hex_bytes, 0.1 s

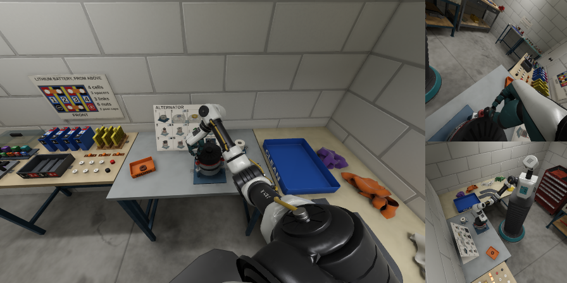R -81 536 518, 0 100 0, -95 0 -32, 1, tips 15 35 124, 16 58 126, 7 45 63, -10 42 56, -22 42 51. Base. Head -37 41. Camera 733, 0 66 75, 100 0 0

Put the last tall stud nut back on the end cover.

8047FE825800800800FFF800800800800800800800800800800800800800800800800800800800800
